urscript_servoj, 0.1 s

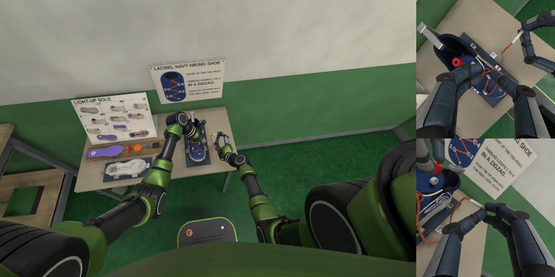R joints -1 -7 76 66 -35 -27, 594 -145 158, 99 10 -7, 12 -71 70, 0, tips 0 -6 144, 12 7 146, -12 0 144. L joints -18 19 74 37 -91 47, 592 -33 178, 40 -24 -88, -76 -62 -18, 13, tips 0 16 145, 12 -15 147, -12 -15 147. Torso joints 834. Base. Head -8 60. Camera 100 -10 1003, 49 -7 -87, -14 -99 0
servoj([-0.0148, -0.1229, 1.3346, 1.1602, -0.6031, -0.4774]) # right
rq_move(255) # right
set_thumb([0.000, -0.006, 0.144]) # right
set_index([0.012, 0.007, 0.146]) # right
set_middle([-0.012, 0.000, 0.144]) # right
servoj([-0.3187, 0.3248, 1.2856, 0.6539, -1.5939, 0.8172]) # left
rq_move(229) # left
set_thumb([0.000, 0.016, 0.145]) # left
set_index([0.012, -0.015, 0.147]) # left
set_middle([-0.012, -0.015, 0.147]) # left
set_torso([0.834])
set_base([0.000, 0.000, 0.0000])
set_head([-0.1375, 1.0471])

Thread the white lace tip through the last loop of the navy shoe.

servoj([-0.1086, -0.0998, 1.2648, 1.2881, -0.5004, -0.5853]) # right
set_thumb([0.000, 0.005, 0.139]) # right
set_index([0.012, -0.008, 0.138]) # right
set_middle([-0.012, -0.007, 0.140]) # right
servoj([-0.3261, 0.3288, 1.2704, 0.6538, -1.5803, 0.8162]) # left
set_thumb([0.000, 0.015, 0.145]) # left
set_index([0.012, -0.014, 0.147]) # left
set_middle([-0.012, -0.015, 0.146]) # left
set_base([0.000, 0.000, -0.0006])
